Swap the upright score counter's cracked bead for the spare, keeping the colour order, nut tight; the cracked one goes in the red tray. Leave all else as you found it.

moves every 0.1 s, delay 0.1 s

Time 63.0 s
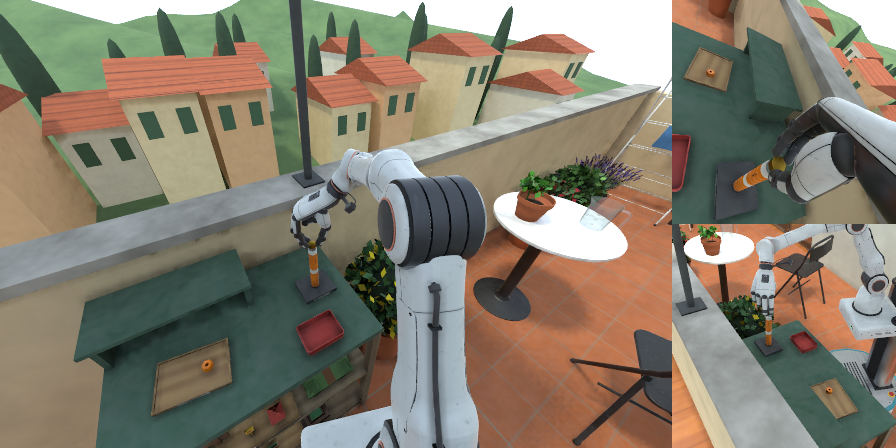C538 R483638402500600501400500495018t522546676i534587679m509585678r485560580l469559572e529546310

R501497500498477500500t500513496r500501499
R501496499
R501496499499499500500
hold
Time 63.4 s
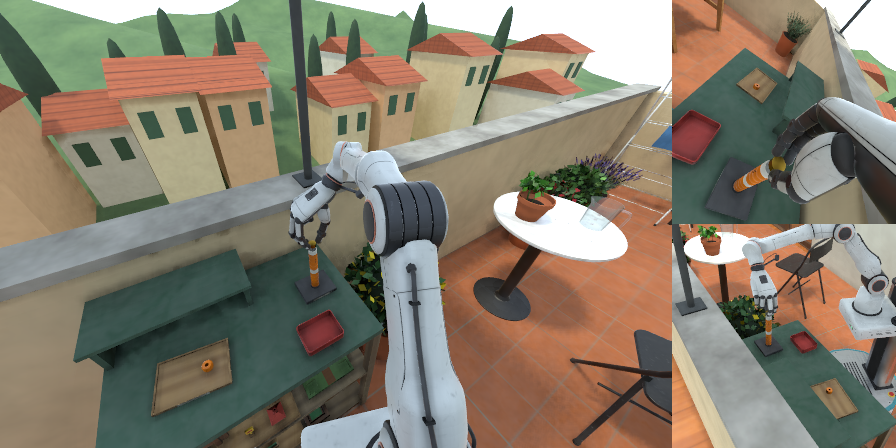C538 R483638402500600501409500459018t522546676i534587679m509585678r486561579l469559572e527554320

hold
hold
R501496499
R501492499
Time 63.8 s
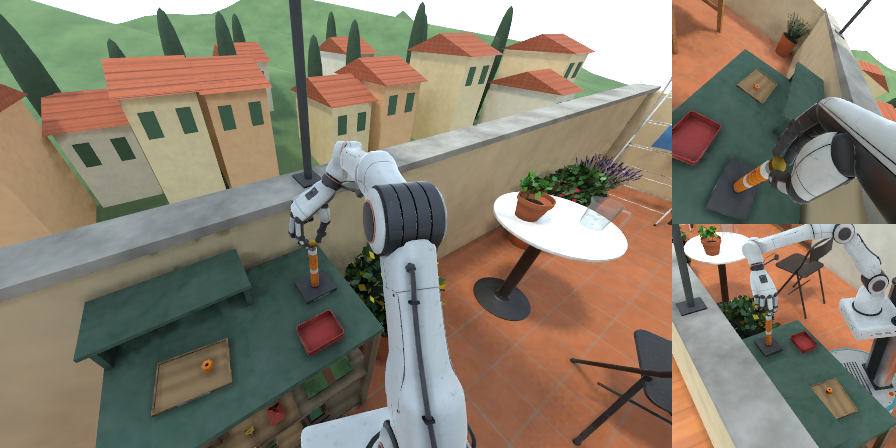C538 R483638402500600500409500458018t522546676i534586678m509585678r486561579l469559572e527554321

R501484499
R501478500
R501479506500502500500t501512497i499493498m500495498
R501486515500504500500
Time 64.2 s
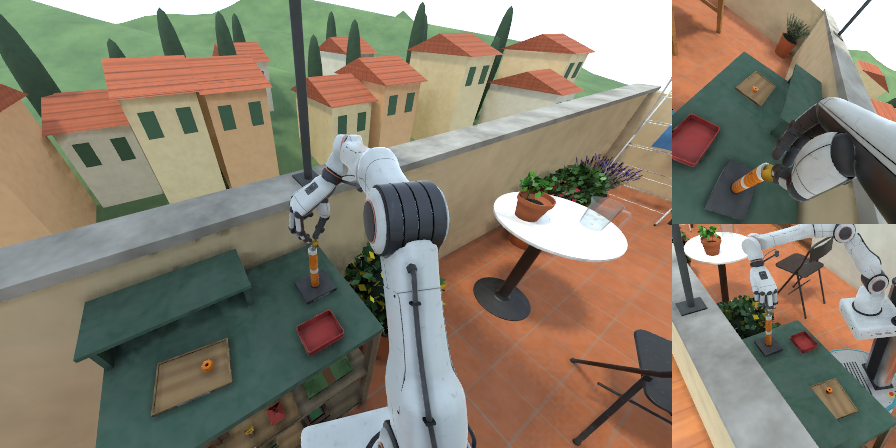C538 R483632402500600500409500458001t522557673i533579676m509580676r486561579l469559572e527553320

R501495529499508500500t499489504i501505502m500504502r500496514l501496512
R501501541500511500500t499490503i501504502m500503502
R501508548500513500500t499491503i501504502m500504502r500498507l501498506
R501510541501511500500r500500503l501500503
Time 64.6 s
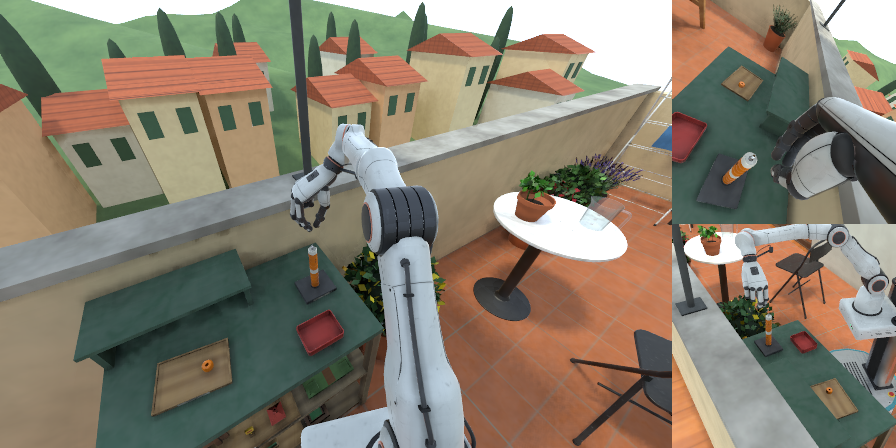C538 R483628414500600499405500469008t522552675i533581678m509582677r486557590l469556582e527561328

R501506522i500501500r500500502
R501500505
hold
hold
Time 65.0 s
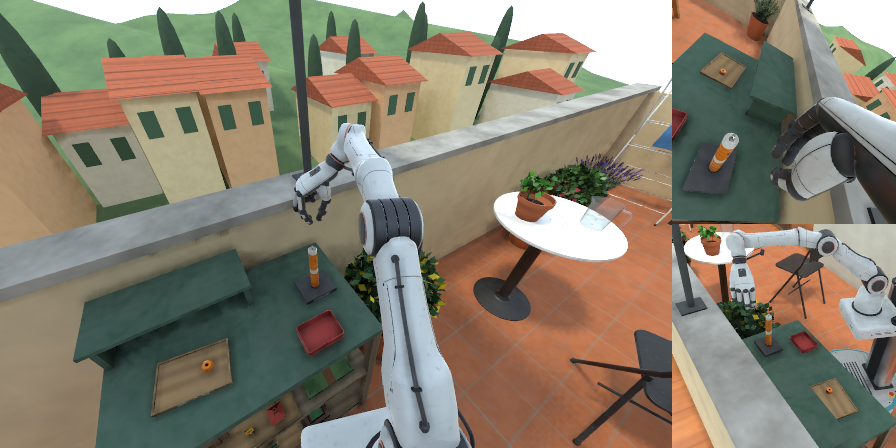C538 R484631425500600499402500478012t521549676i534583678m509583678r486557594l470555585e527570336

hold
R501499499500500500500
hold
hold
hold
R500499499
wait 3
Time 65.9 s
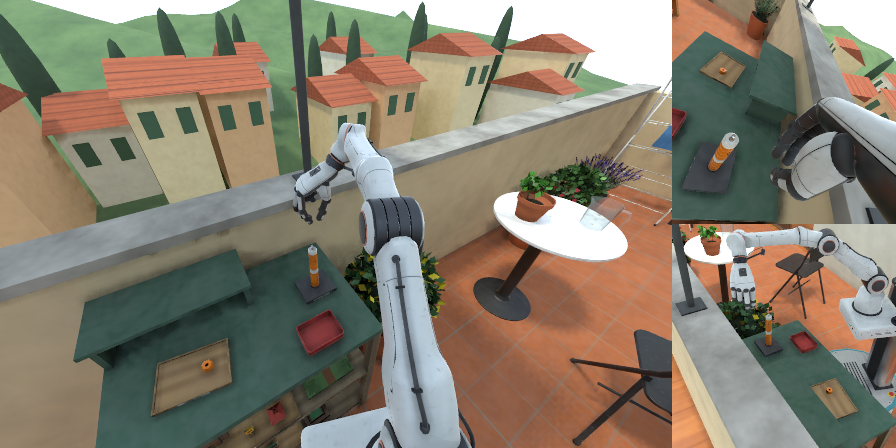C538 R484631425500600499402500478012t521550676i534583678m509583678r486557594l470555585e527570335

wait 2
R507502505499505500500t500497500i500504500m500504500
R514505511498510500500t500491500i500509500m500509500
R521507516497514500500t500487500i500513500m500513500
R523507518496516500500
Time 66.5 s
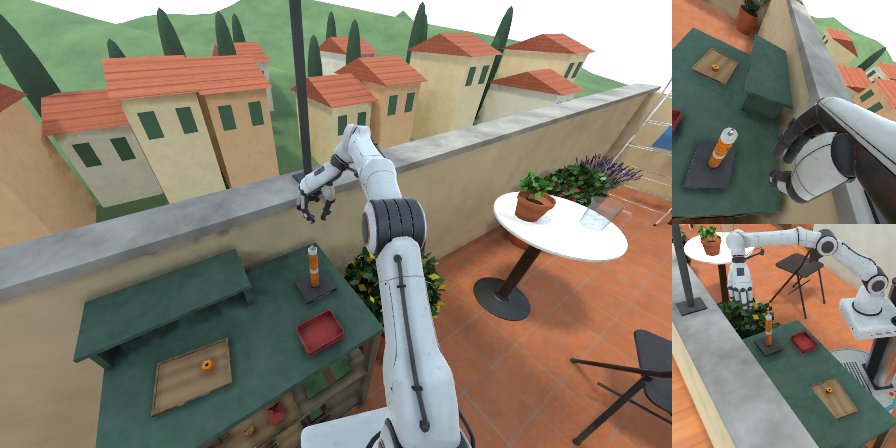C538 R487632428500600497401500488024t521544676i534589678m509589678r486557594l470555585e529571336

R525508519496517500500t500494500
R524509519497518500500
R524509519497518500500
R524510519497517501500
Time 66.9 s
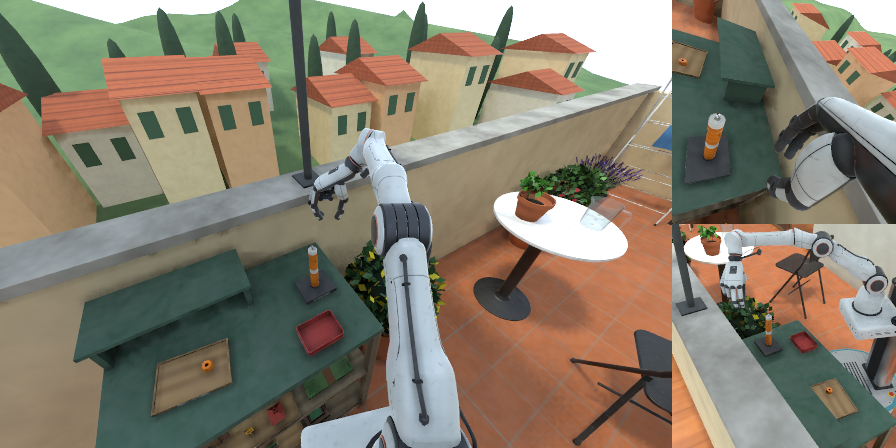C538 R497636436499599490401500514039t521536676i534597678m509597678r486557594l470555585e533576340

R524513519497517501500
R522515517497517501500
R521519516497517501500
R520522516497517502500
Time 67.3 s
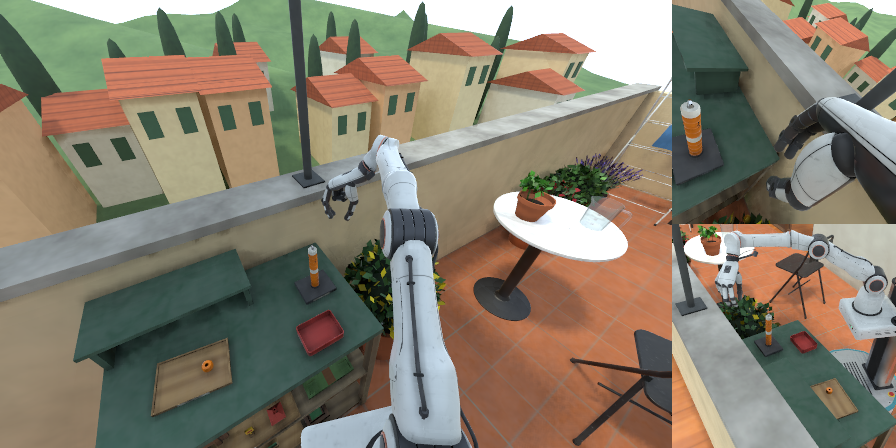C538 R507643444494599484408500539040t521536676i534597678m509597678r486557594l470555585e538581343

R518528515497518503500
R516532513497518503500
R515538511497517503500
R513542510497516503500
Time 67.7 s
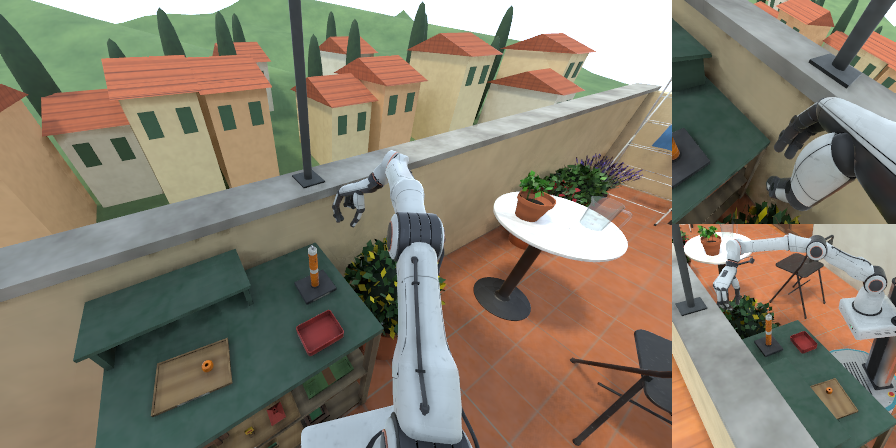C538 R514655451485597480421500561040t521536676i534597678m509597678r486557594l470555585e543585344

R511544509497516504500
R510540508497515504500
R508531505498512503500
R505519503500508502500
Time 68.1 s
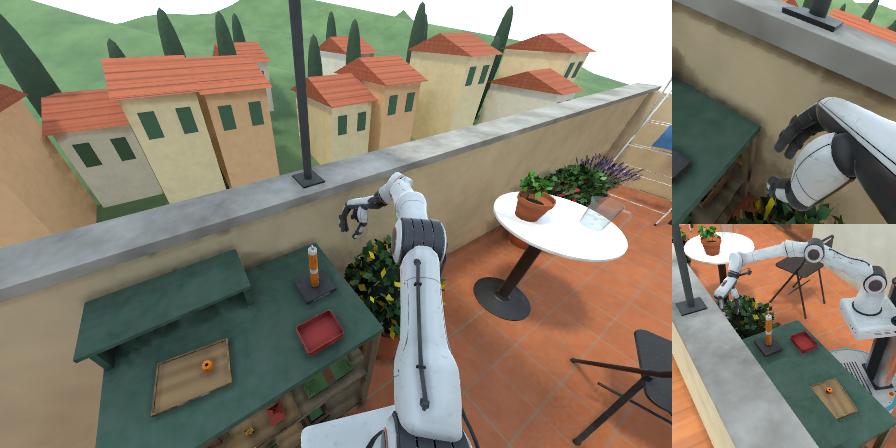C538 R518674455475594478436501577040t521536676i534597678m509597678r486557594l470555585e546590346

R502508501
R500502500
hold
hold
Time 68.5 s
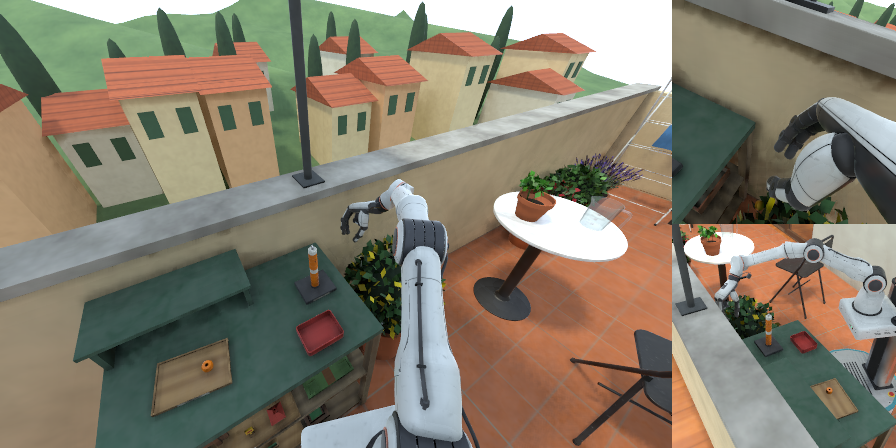C538 R519677455472594479440500580040t521536676i534597678m509597678r486557594l470555585e547591346

hold
hold
R499499499
hold
hold
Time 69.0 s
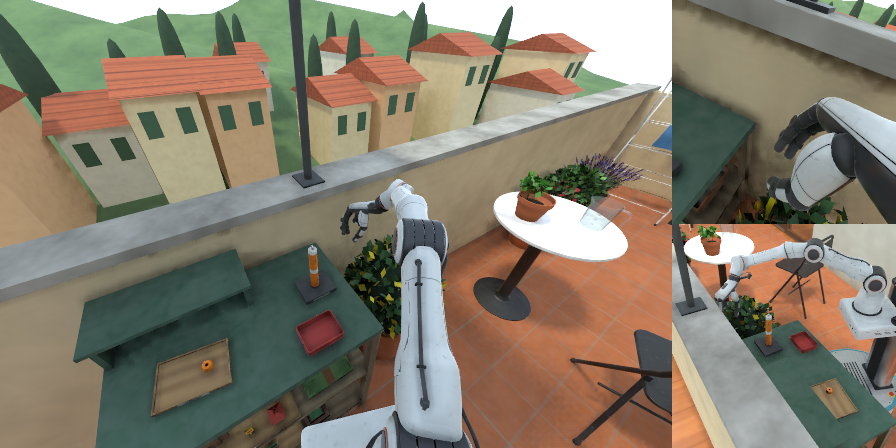C538 R519677455473594480440500580040t521536676i534597678m509597678r486557594l470555585e547590346

hold
R500500499
R500504499e500506500
R500511499e500513500
R500517498e500519500
R500521499e500522500
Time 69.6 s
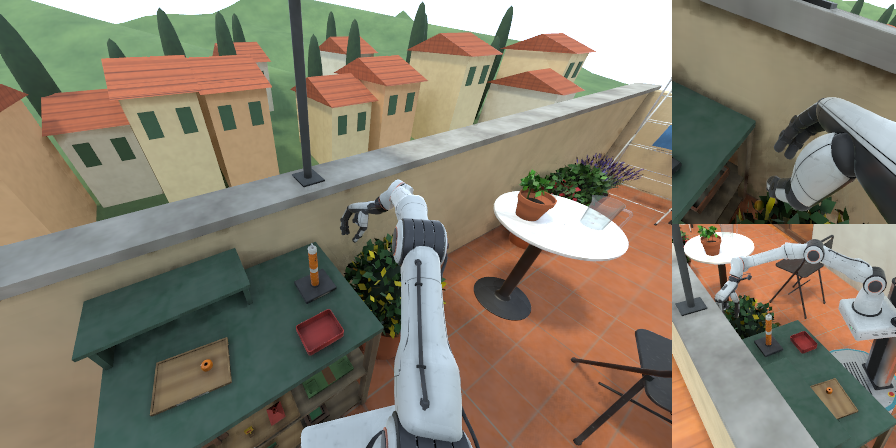C538 R519678455473594480440500580040t521536676i534597678m509597678r486557594l470555585e547590346

R500524499e500524501
R500524499e500524501
R499522499e500523501
R499519499e500521500
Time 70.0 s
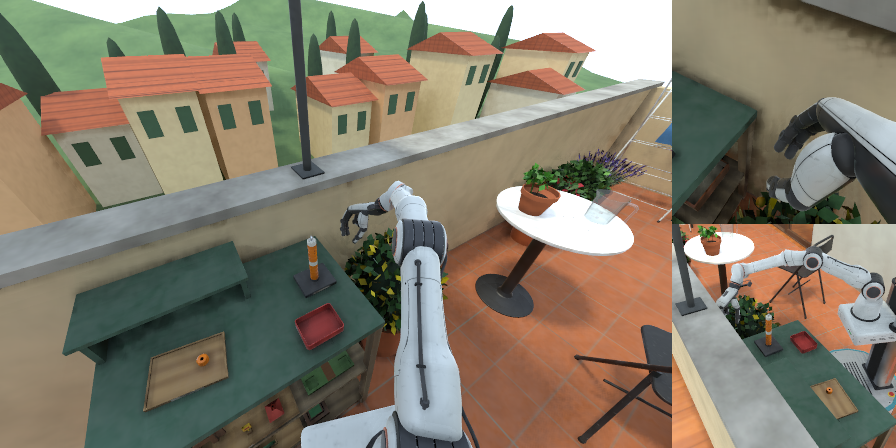C538 R519679455473594480440500580040t521536676i534597678m509597678r486557594l470555585e547591347

R500519499e500521500
R500518499e500521500
R500518499e500521500
R500519499e500522500
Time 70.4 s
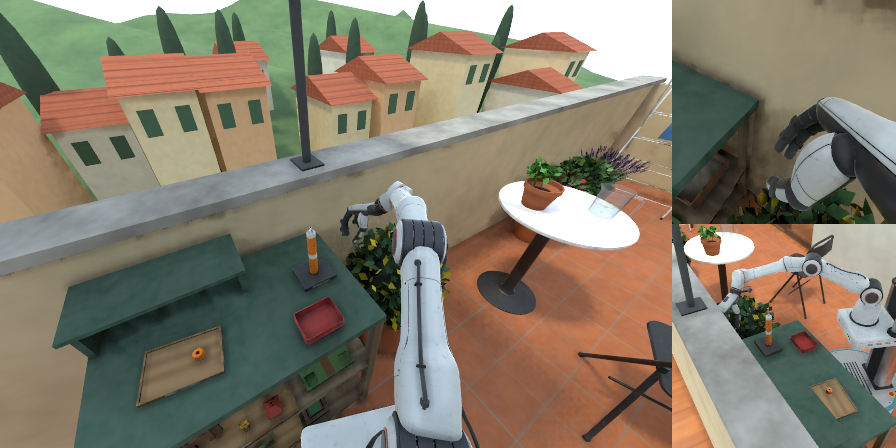C538 R518679455473594480440500580040t521536676i534597678m509597678r486557594l470555585e547591347

R500520499e500522500
R500519499e500522500
R500520499e500523500
R500521499e500524501
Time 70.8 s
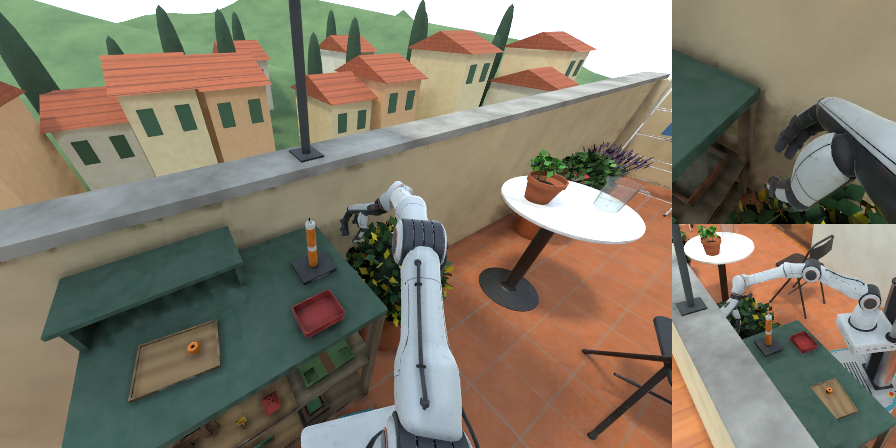C538 R518679455473594480440500580040t521536676i534597678m509597678r486557594l470555585e547591347

R500521499e500523501
R500520499e500522501
R500518500e500521500
R500514500e500519500
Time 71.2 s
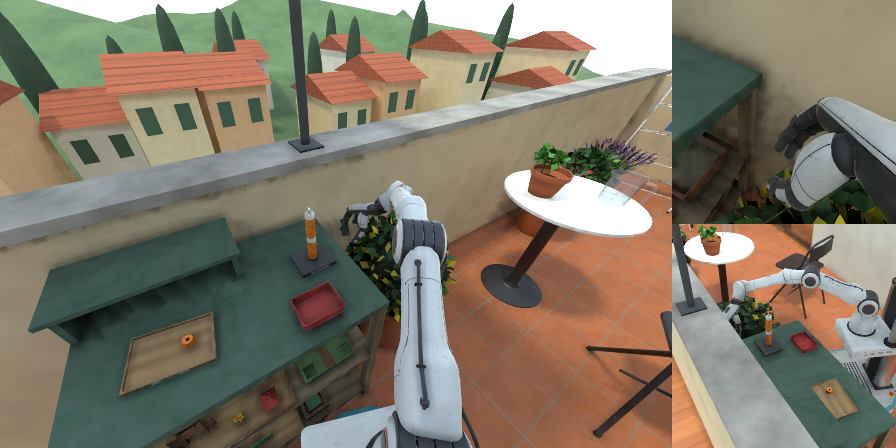C538 R518679455473594480440500580040t521536676i534597678m509597678r486557594l470555585e547591347

R500512498e500514499
hold
R501505497
Rt500497500
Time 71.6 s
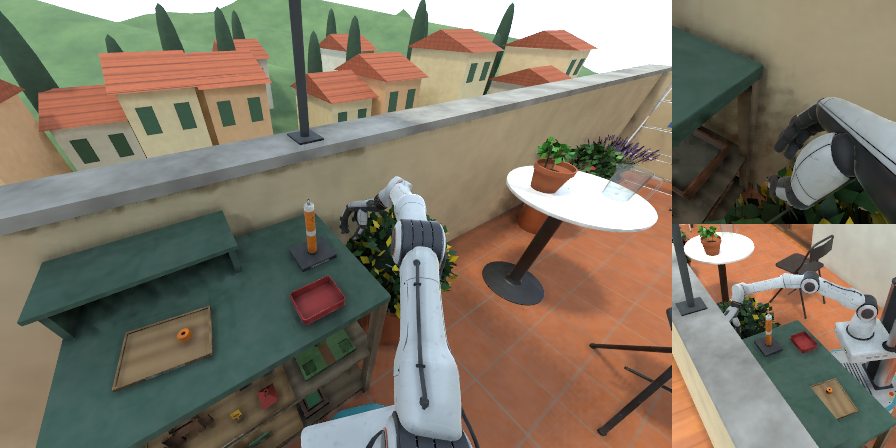C538 R518676455474594478440502580037t521538676i534597678m509597678r486557594l470555585e546591347

Rt500496500
Rt500495501
R500501498
R492493496t500494501
R484484494
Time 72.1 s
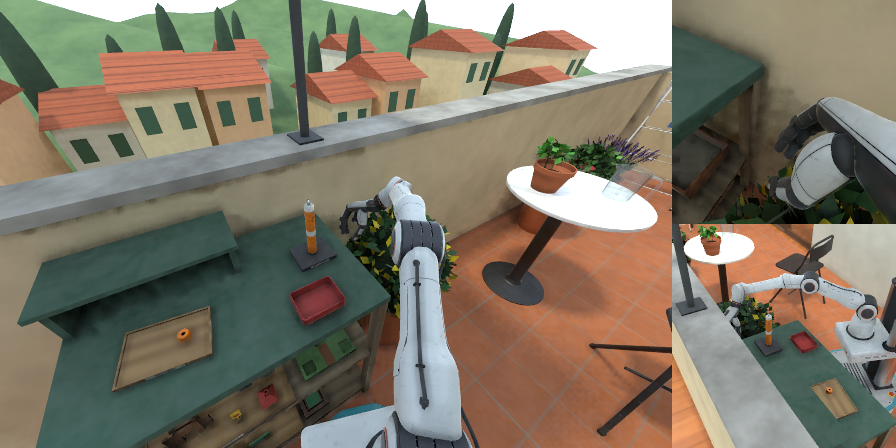C538 R518676455474594477439502580039t520536677i534597678m509597678r486557594l470555585e546592347

R481478494t501497500
R485481496t500502499
R492490498
hold
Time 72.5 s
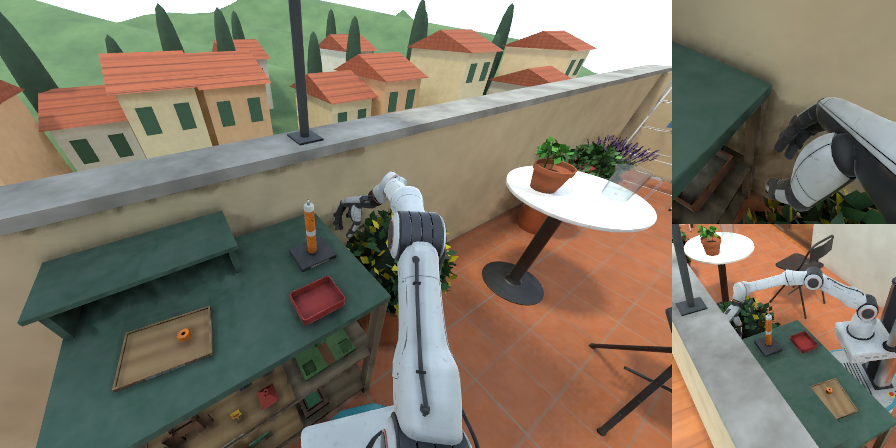C538 R511669454473594480440500580042t521534677i534597678m509597678r486557594l470555585e543583344

Rt500501500
hold
R500498499
R500494499e500496501
R500487499e500489501
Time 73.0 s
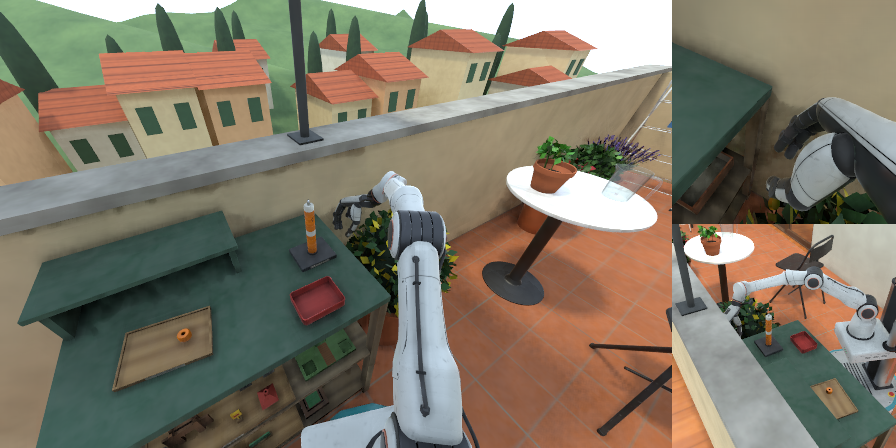C538 R511668453473594480440500580040t521536676i534597678m509597678r486557594l470555585e543583344

R500480499e500482501
R500474499e500479500
R500474499e500479500
R500476499e500480500
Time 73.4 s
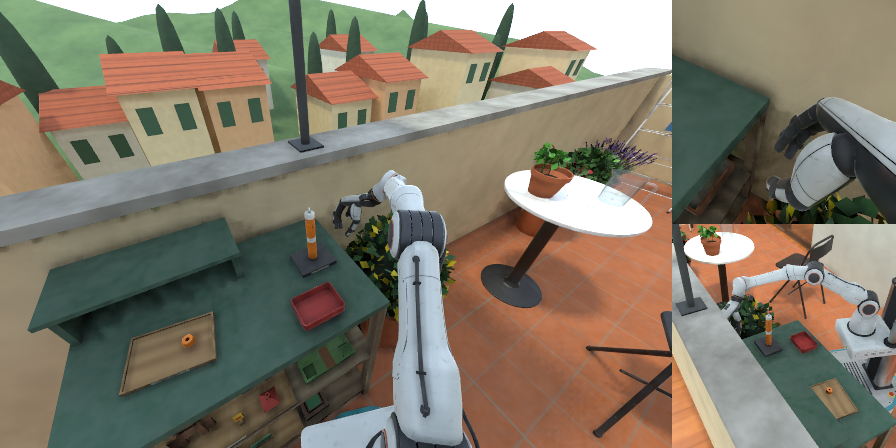C538 R511667453472594480440500580040t521536676i534597678m509597678r486557594l470555585e543583343

R500480499e500482501
R500480500e500482501
R500479499e500481501
R500479499e500481501
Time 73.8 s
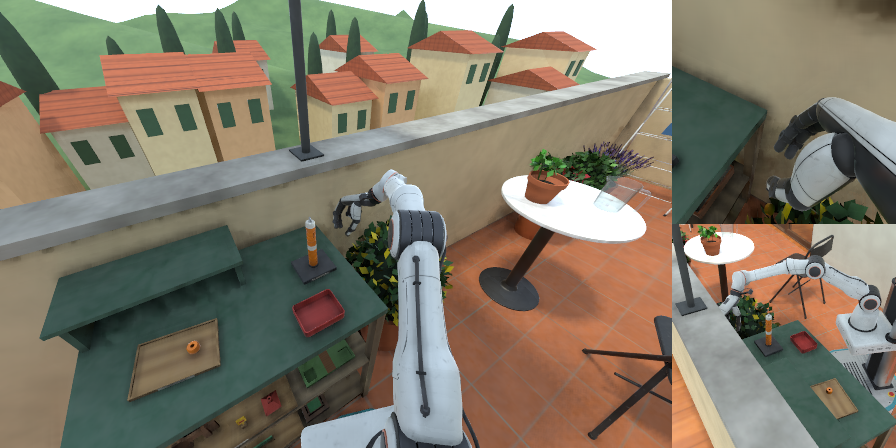C538 R511667454473594480440500580040t521536676i534597678m509597678r486557594l470555585e543583343

R500481499e500482501
R500487499e500485502
hold
hold
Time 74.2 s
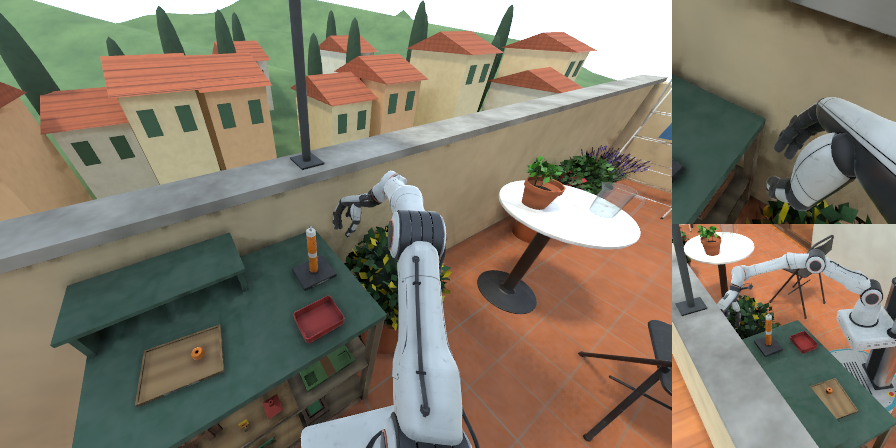C538 R511668453473594480440500580040t521536676i534597678m509597678r486557594l470555585e543583343

hold
hold
hold
Ri500501500
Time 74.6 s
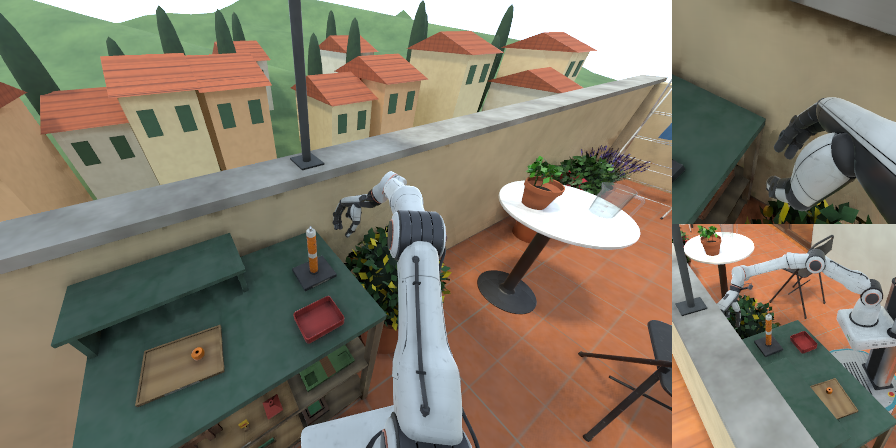C538 R511668453473594480440500580040t521536676i534597678m509597678r486557594l470555585e543583344

Rt500492502i499511503m499492495
Rt499476503i495528503m498475476
Rt500461501i495541500m499468452
Rt500459497i491536496m501475444
Rt501472496i492523495m501493460
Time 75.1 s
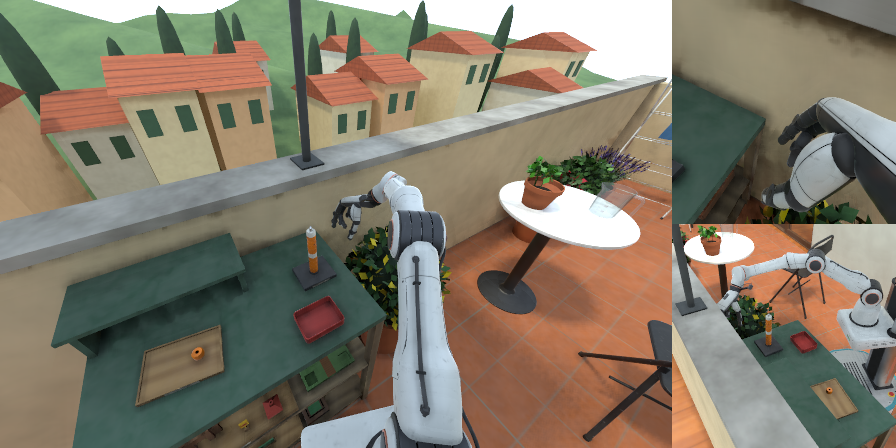C538 R511668453473594480440500580065t521512680i530626681m507571651r486557594l470555585e543583343

Rm501498482
Rt500496499m500499492
Rm500499494
R500498499t500503501i500496501
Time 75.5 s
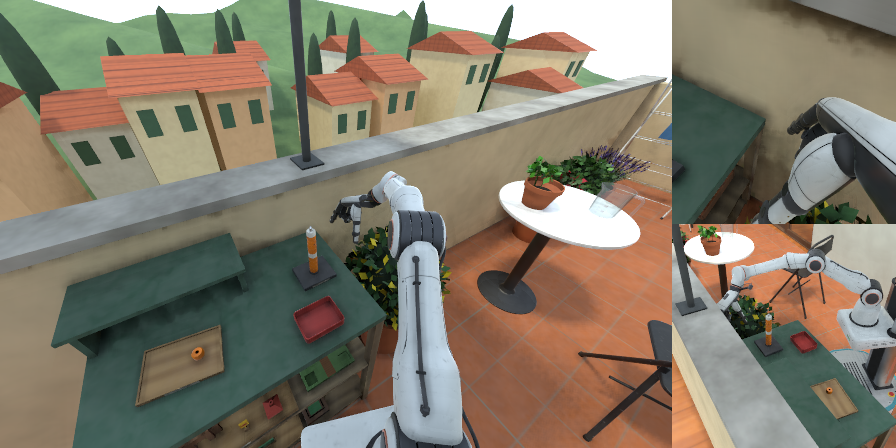C538 R511668453473594480440500580099t522485675i522648676m508561610r486557594l470555585e543583344

R500496499t500509502i500491502
R500495499t500512501i500487501
R500496499t500512500i500492499
Rt500510499i500495498
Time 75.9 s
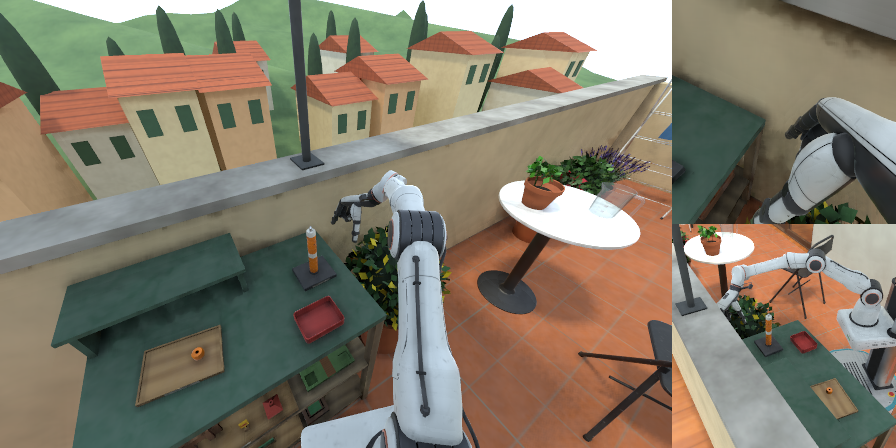C538 R511667453473594480440500580084t522493677i522636680m508562606r486557594l470555585e543582343

Rt500511500i500494499
Rt500513500i500489500
Rt500513500i500488500
Rt500511500i500488500
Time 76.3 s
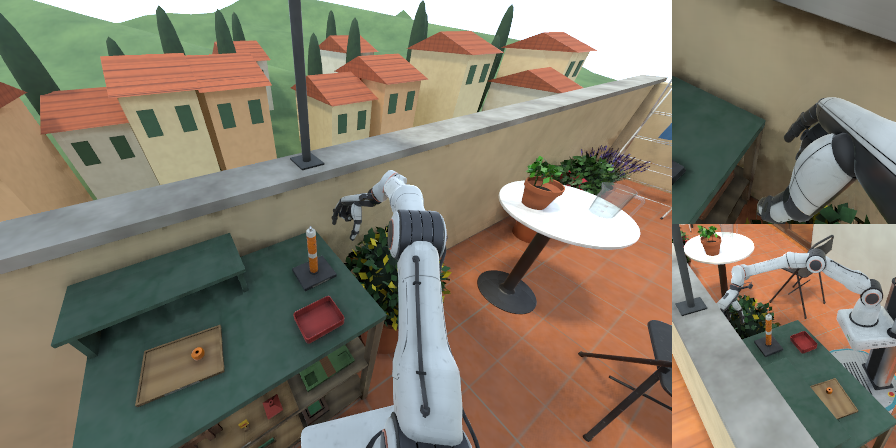C538 R511667453473594480440500580065t522508677i522626678m508562606r486557594l470555585e543582343

R499499499t500510500i500488500
R498499498t500510500i500488500 B501498500
R498499498t500509500i500488500 B501497500
R498499498t500509500i500488500 B501496500
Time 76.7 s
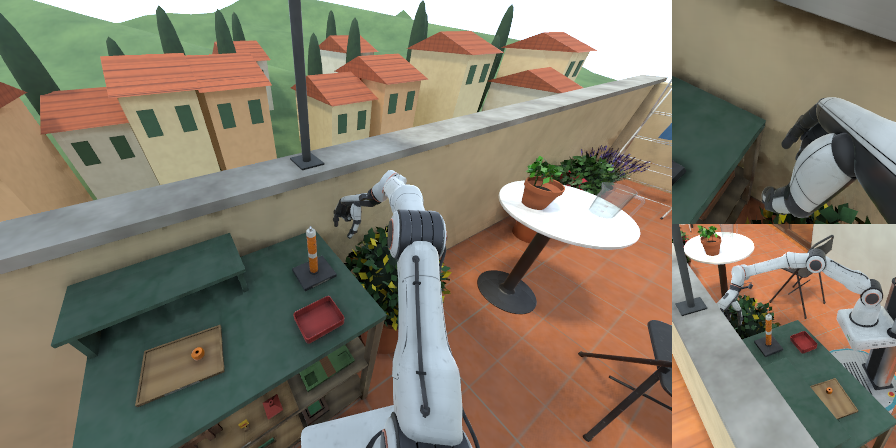C538 R510667453473594480440500580043t522522677i522610678m508562606r486557594l470555585e543582343

R496499496t500509500i499488500 B501496500
R495498496t500510500i499488500 B502495500
R494498496t500510500i500494500 B502494500
R494499495t499500500 B503493500
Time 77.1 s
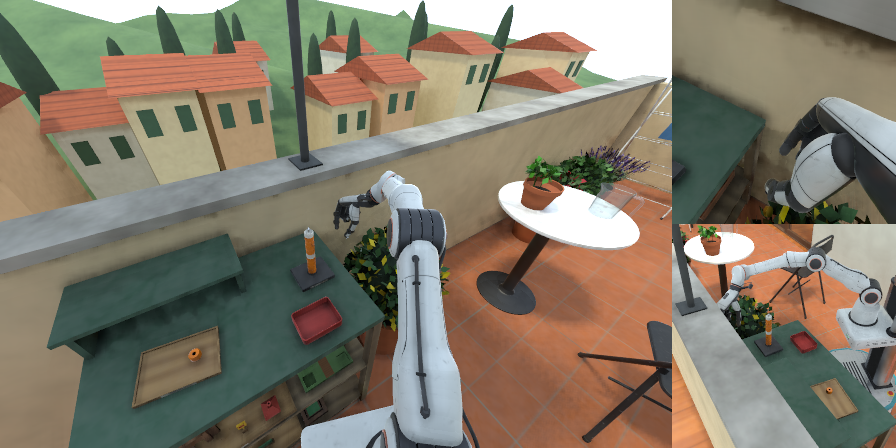C538 R509667452473594480440500580024t522533677i521595678m508561605r486557594l470555585e542581343

R493499494t500504499i500493498m500501499r500500499l500500499 B503493500
R493499495t500502500i499498500m500501500r500500501l501500500 B503492500
R492499494t500504500i500499500r500500501l501500500 B503491500
R492498494t500503500r500500501l500500501 B504490500
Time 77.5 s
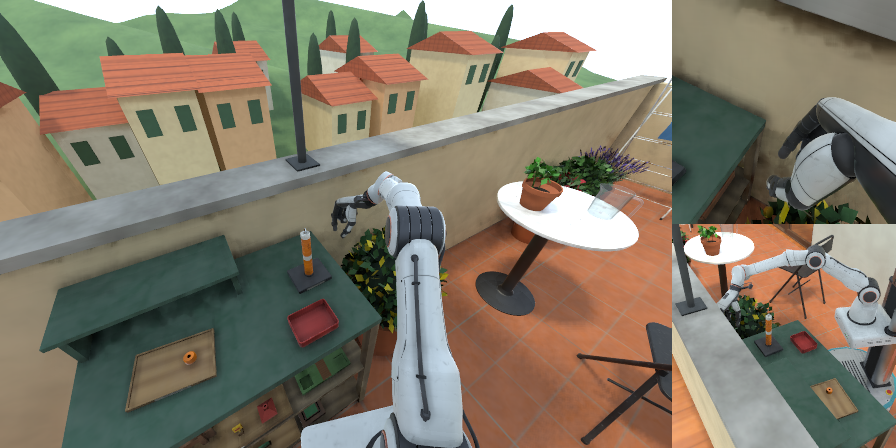C538 R506667450473594480440500580016t522538676i522589677m509562605r486557593l470555584e541578341

R491499493t500504499i501496499m499500500r500500499l500500499 B504490500
R490499493t500501500i500501500m499500500l499500500 B504489500
R489499492t500502500i501498500l500500499 B504488500
R489498492t500507499i501493499m500500497r500501497l500501498 B505487500
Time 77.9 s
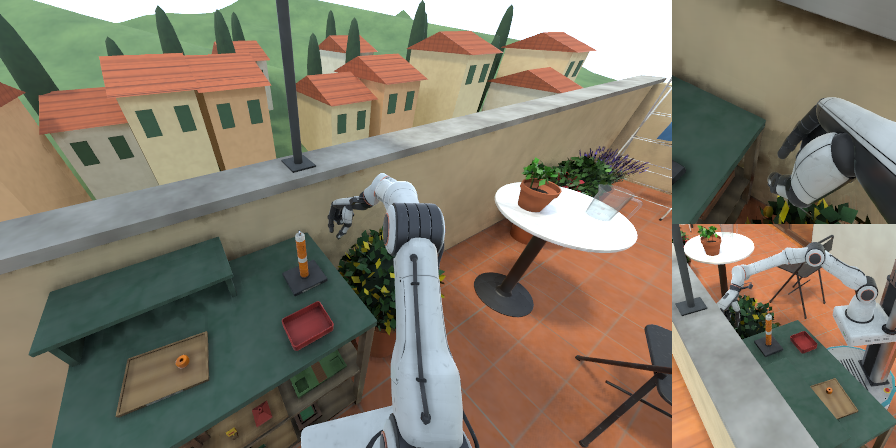C538 R502667448472594480440500580012t522542676i523589678m508562605r486557593l470555584e539575340

R489499492t501513497i502487496m500500495r500500496l501501496 B505487500
R488499492t500498500i500504500m499500501r500500501l501500501 B505487500
R487499491i499509502 B505486500
R487499491t499492502m499500503 B505485500
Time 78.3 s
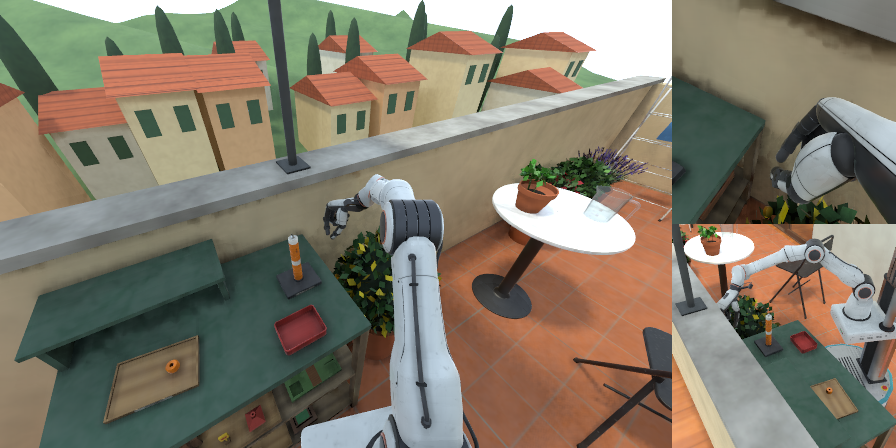C538 R497667445472594480440500580000t522550674i524581675m508562602r486557591l470556582e537572337

R488498491i500503501m499500501 B506485500
R487499490 B506485500
R486500490 B506485500
R486499490i501501500 B506484500
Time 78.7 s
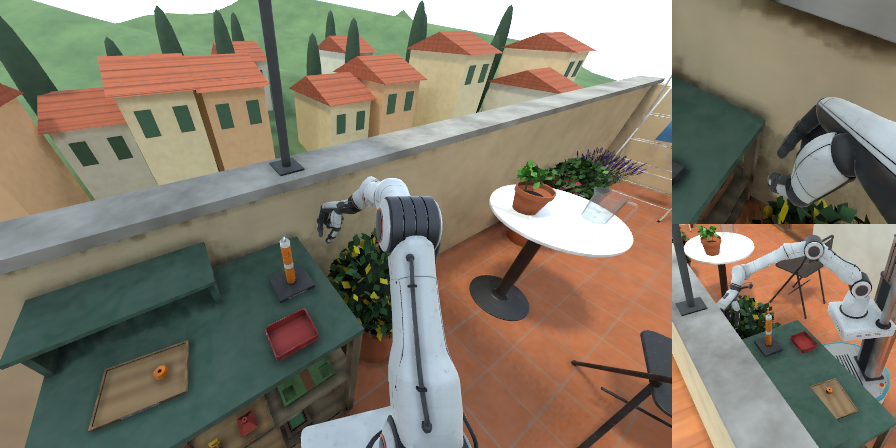C538 R491667441472594480440500580013t521542676i524590678m507562606r486557594l470556584e534569335

R486498491m499499500 B506484500
R486499490 B506484500
R486498490 B506484500
R486499490i500501500m499500499 B506484500
